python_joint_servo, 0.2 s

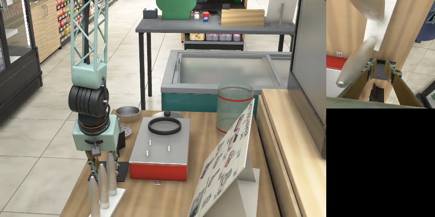R joints 76 46 140 -65 -23 -14, 267 -483 34, 36 0 -93, -2 100 -1, 34. Torso joints 151. Camera -834 -767 774, 91 8 -41, 8 -100 -1
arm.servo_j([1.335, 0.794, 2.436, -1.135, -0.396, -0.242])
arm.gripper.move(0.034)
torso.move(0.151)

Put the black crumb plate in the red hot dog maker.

arm.servo_j([1.335, 0.794, 2.436, -1.136, -0.396, -0.241])
arm.gripper.move(0.000)
